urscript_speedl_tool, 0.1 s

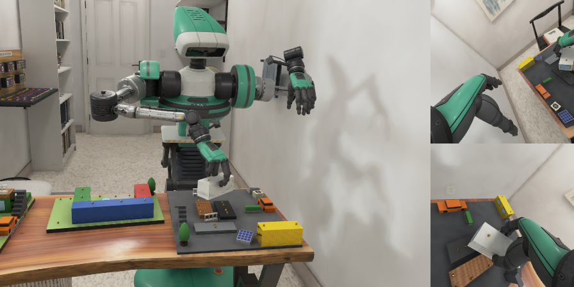R 25 438 1185, 0 100 1, 74 1 -67, 46, tips 16 16 124, 24 77 126, 7 77 125, -10 42 56, -22 42 51. L 308 211 1375, -1 100 0, -18 0 98, 96, tips 15 12 123, 21 -106 124, 4 -106 125, -13 -107 122, -28 -104 102. Base. Camera 1336, 1 25 97, 100 -5 0

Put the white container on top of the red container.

speedl(in_tool([-0.101, -0.142, -0.022, 0.03, 0.04, -0.69]), a=5) # right
rq_move(173) # right
set_thumb([0.000, 0.000, 0.000]) # right
set_index([0.000, 0.000, 0.000]) # right
set_middle([0.000, 0.000, 0.000]) # right
set_ring([0.000, 0.000, 0.000]) # right
set_little([0.000, 0.000, 0.000]) # right
speedl(in_tool([0.000, 0.000, 0.000, 0.00, 0.00, 0.00]), a=5) # left
rq_move(0) # left
set_thumb([0.000, 0.000, 0.000]) # left
set_index([0.000, 0.000, 0.000]) # left
set_middle([0.000, 0.000, 0.000]) # left
set_ring([0.000, 0.000, 0.000]) # left
set_little([0.000, 0.000, 0.000]) # left
set_base([0.000, 0.000, 0.00])
